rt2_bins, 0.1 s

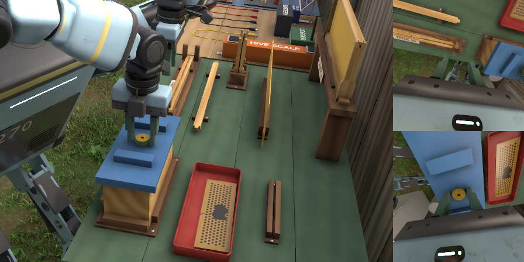R 362 87 152, 0 0 -100, 92 40 0, 38. L 262 307 205, 0 -1 -100, 42 -91 1, 44. Base. Camera 855 -493 698, -43 70 -57, 82 57 8

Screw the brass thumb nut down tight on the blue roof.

0 128 128 128 128 128 142 155 128 128 128 128 128 128 152 128 128 128
